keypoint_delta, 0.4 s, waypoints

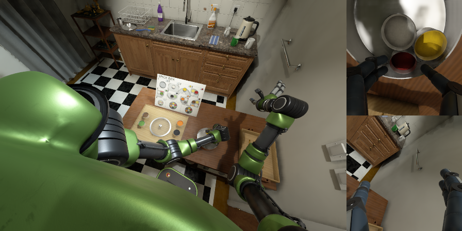R 503 478 434, 49 29 82, 51 -86 -1, 126, tips 0 -75 146, 12 74 147, -12 74 147. L 331 874 334, 14 99 -1, 5 1 100, 61, tips 0 40 145, 12 -38 146, -12 -38 147. Base. Camera 1729, 0 86 52, 100 0 0

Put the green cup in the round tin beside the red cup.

R500500500t500500500i500500500m500500500 L421464515488500508500501499t500501500i500498500m500499500 B500500500
